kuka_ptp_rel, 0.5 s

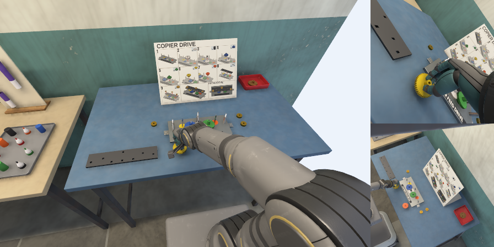R joints -9 -13 7 140 -3 13 3, 403 106 41, 5 -1 -100, 97 25 4, 11, tips 13 25 104, 20 48 105, 5 48 105. Torso joints 441. Base. Head -9 47. Camera 18 146 573, 68 -11 -73, -16 -99 0

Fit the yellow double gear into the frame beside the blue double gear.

PTP_REL {A1 -1.80, A2 -2.81, A3 -3.31, A4 -8.02, A5 2.33, A6 10.84, A7 -3.78}
GRIP(0.0)
SET_thumb({thumb_x 1.1, thumb_y 7.6, thumb_z -2.7})
SET_index({index_x -0.8, index_y -4.5, index_z -1.7})
SET_middle({middle_x 0.0, middle_y -4.4, middle_z -2.3})
